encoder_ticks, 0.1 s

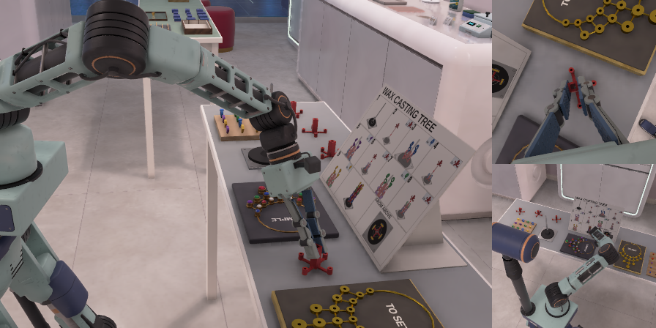R joints 33 61 57 97 -92 60 103, 653 -42 53, 36 -30 -88, -64 -77 0, 15. Torso joints 387. Base. Camera 526 -942 658, -1 90 -43, 100 3 3
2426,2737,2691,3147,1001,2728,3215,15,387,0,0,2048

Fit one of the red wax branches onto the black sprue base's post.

2446,2694,2712,3151,1051,2743,3190,10,387,0,0,2048
